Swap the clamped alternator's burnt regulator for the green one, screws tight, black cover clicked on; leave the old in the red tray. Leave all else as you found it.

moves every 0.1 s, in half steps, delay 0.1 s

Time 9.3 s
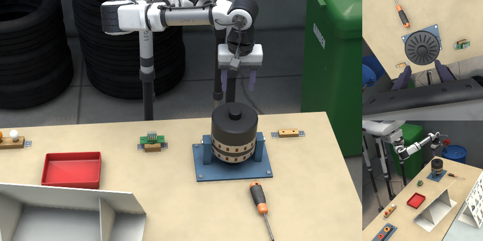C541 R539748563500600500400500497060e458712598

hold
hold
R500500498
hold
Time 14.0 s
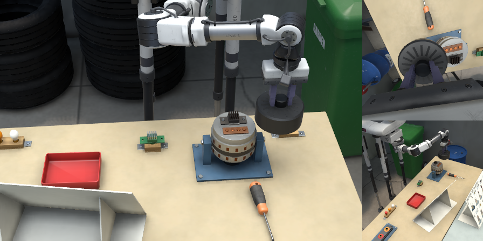C541 R569753553499600500400499493035e485713584

R569586489e552540478
R554604490e538552480
R546616491500500498500e529558482
R540614492e527556486
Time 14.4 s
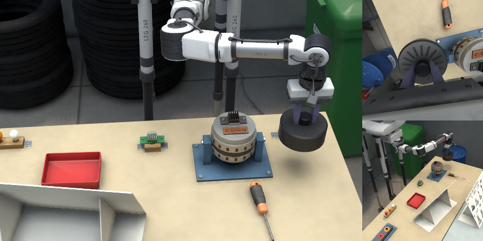C541 R584769551499600500400499493035e498721579

R531598495e524548490
R523576497e517542493
R514554498e511530496
R506542499e507522497
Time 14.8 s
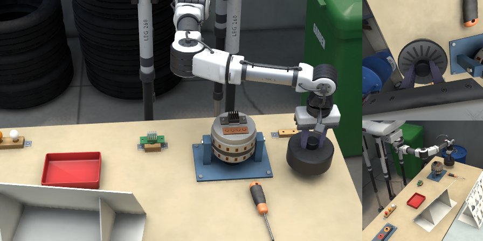C541 R591790550500600500400500493035e504731577

R502536500e502514498
R500532500
R500520500
hold
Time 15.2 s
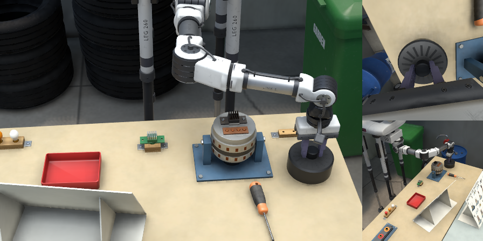C541 R592798550500600500400500493035e505735576

hold
R500502500500500498521
hold
hold
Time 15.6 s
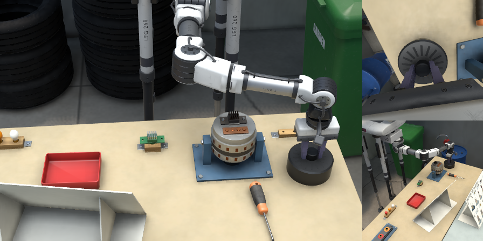C541 R592799550500600500400500493035e505735576

hold
hold
hold
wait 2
R498476500500500500492
